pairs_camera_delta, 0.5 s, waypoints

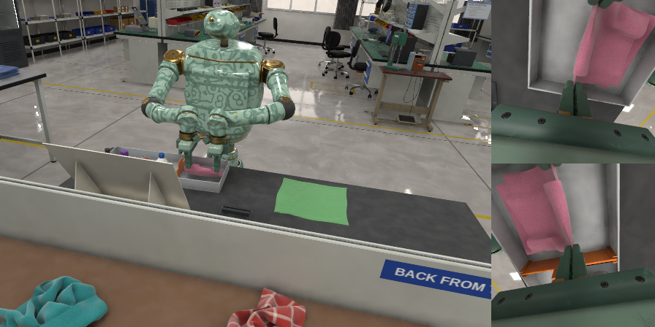R -234 6 1431, -7 88 48, -14 46 -88, 2. L -116 21 1417, -6 88 47, 14 -46 88, 3. Base. Camera 1531, 7 -89 -45

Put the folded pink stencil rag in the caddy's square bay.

R: position x=-7 y=+45 z=-12 rotation rx=-5.7 ry=-0.7 rz=+0.6 grip=-2 | L: position x=-8 y=+45 z=-13 rotation rx=-5.4 ry=-1.0 rz=+1.0 grip=+3
